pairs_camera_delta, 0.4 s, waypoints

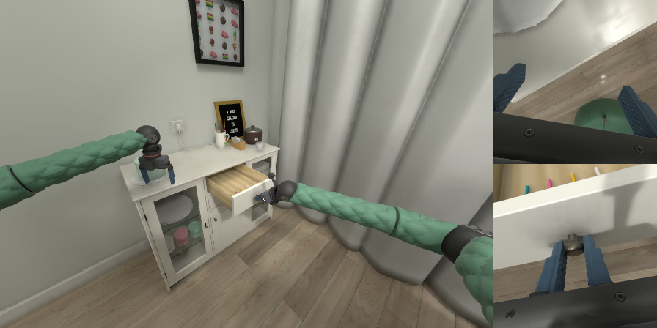R 66 171 846, -51 29 81, 76 -28 58, 22. L -395 77 749, 0 90 43, 100 3 -6, 110. Camera 1193, 0 -90 -43

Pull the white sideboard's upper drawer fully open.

R: position x=+15 y=+8 z=-17 rotation rx=-0.2 ry=-0.5 rz=+0.0 grip=-22 | L: position x=-1 y=+1 z=+1 rotation rx=+0.0 ry=+0.0 rz=+0.0
